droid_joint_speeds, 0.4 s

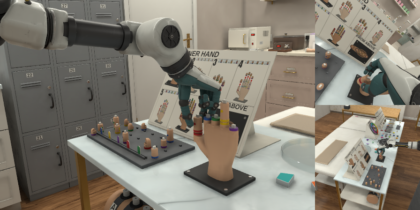R joints 2 56 71 53 -44 5, 415 -643 125, 0 0 -100, 95 -32 0, 26, tips 15 26 124, 24 67 126, 6 68 125, -10 41 61, -22 40 56. Torso joints 453. Base. Camera -164 -984 331, 76 60 -24, 61 -79 -5

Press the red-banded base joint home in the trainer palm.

[-0.08, 0.16, 0.16, 0.06, -0.05, 0.15, 0.72, 0.000, 0.000, 0.000, 0.000, 0.000, 0.000, 0.000, 0.000, 0.000, 0.000, -0.003, 0.009, -0.001, 0.000, 0.003, 0.000, 0.000, 0.000, 0.000]
